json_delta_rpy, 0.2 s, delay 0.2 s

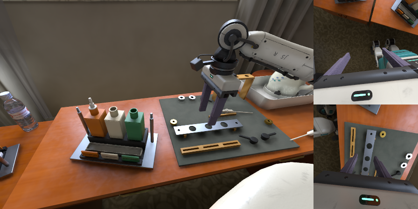R 342 -402 107, 1 1 -100, 90 -43 0, 64. L 280 301 366, 0 0 -100, 0 -100 0, 128. Base. Head -34 37. Camera 142 -49 431, 66 -44 -61, -56 -83 0

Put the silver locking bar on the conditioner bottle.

{"right": {"position": {"x": -0.6, "y": -3.7, "z": -11.4}}}
